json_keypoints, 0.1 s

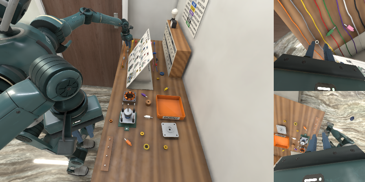R 364 -298 325, 1 0 -100, -87 -50 -1, 19. L 411 707 66, 16 15 -97, 70 -71 1, 30. Base. Camera 488 -463 687, 3 69 -72, 100 3 7
{"right": {"points": [362.8, -298.0, 444.5, 380.8, -287.8, 324.7, 346.6, -307.4, 324.4]}, "left": {"points": [391.8, 689.1, 183.3, 428.8, 689.6, 66.5, 394.1, 725.0, 66.1]}, "base": [0.0, 0.0, 0.000]}

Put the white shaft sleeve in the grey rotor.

{"right": {"points": [362.6, -298.2, 444.7, 380.6, -288.0, 324.8, 346.4, -307.5, 324.5]}, "left": {"points": [391.2, 698.2, 169.0, 428.9, 699.5, 52.4, 394.3, 735.0, 52.1]}, "base": [0.1, 0.2, 0.001]}
